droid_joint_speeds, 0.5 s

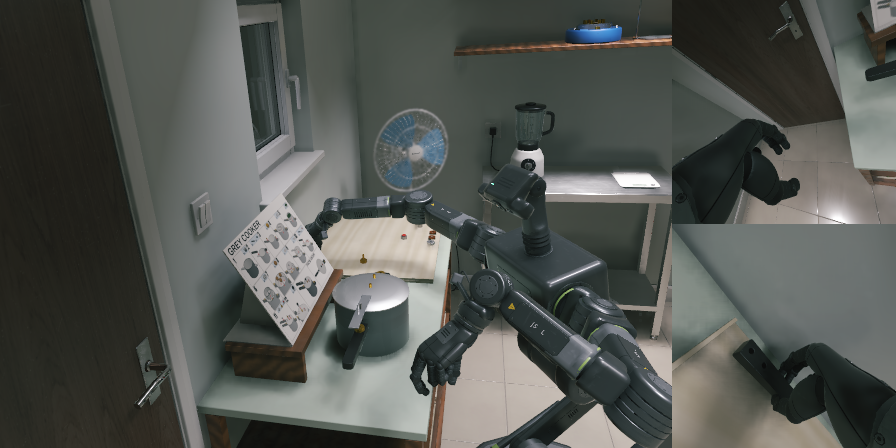R joints 125 78 -120 56 75 -51 5, 494 -772 45, -15 -31 -94, 89 -45 0, 23, tips 15 29 124, 23 67 125, 6 66 125, -10 41 57, -22 41 52. L joints 120 65 -74 123 82 -94 57, 460 258 204, 0 0 -100, -100 -3 0, 44, tips 15 -17 124, 24 -76 125, 6 -77 126, -10 -41 66, -21 -39 60. Torso joints 156. Base. Camera 833 1057 911, -22 -90 -38, -96 26 -7

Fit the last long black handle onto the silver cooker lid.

[0.29, 0.82, 0.38, 1.10, -0.17, -0.45, -0.50, 0.91, 0.001, 0.013, -0.006, -0.001, -0.005, -0.003, 0.001, -0.006, -0.003, 0.001, 0.005, -0.002, 0.000, 0.000, 0.000, 0.00, 0.00, 0.00, -0.01, 0.00, 0.00, 0.00, 0.54, 0.000, 0.000, 0.000, 0.000, 0.000, 0.000, 0.000, 0.000, 0.000, 0.000, 0.000, 0.000, 0.000, 0.000, 0.000, 0.000, 0.000, 0.000, 0.000]
